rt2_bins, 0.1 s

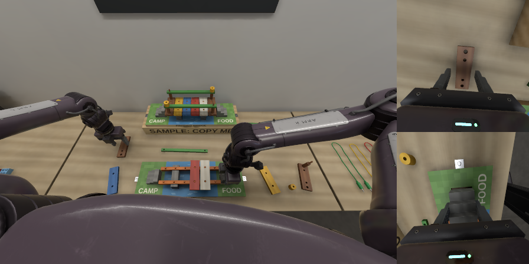R 306 -91 63, 0 0 -100, -99 -14 0, 56. L 406 464 40, 0 0 -100, 19 -98 0, 58. Base. Head 8 56. Camera 125 11 655, 55 7 -83, 13 -99 0

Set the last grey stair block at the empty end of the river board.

0 128 128 128 128 128 128 149 128 128 128 128 128 128 121 128 128 128 128 128
